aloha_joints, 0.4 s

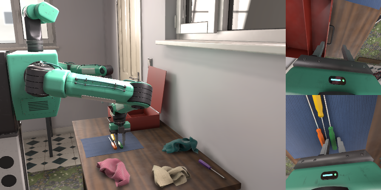R joints 81 20 -114 108 72 -68 4, 444 -25 21, 0 0 -100, 100 0 0, 26. L joints 60 68 -64 125 80 -94 -35, 454 327 184, 0 0 -100, -100 -1 0, 60. Torso joints 686. Base. Camera 130 -1332 618, 32 92 -23, 94 -33 -2
[1.041, 1.186, -1.115, 2.185, 1.388, -1.648, -0.614, 0.55, 1.407, 0.341, -1.987, 1.890, 1.253, -1.185, 0.078, 0.24, 0.686, 0.000, 0.000, 0.000]

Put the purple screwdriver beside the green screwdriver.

[1.041, 1.186, -1.115, 2.185, 1.388, -1.648, -0.614, 0.55, 1.423, 0.347, -1.975, 1.906, 1.268, -1.198, 0.078, 0.24, 0.686, 0.000, 0.000, 0.000]
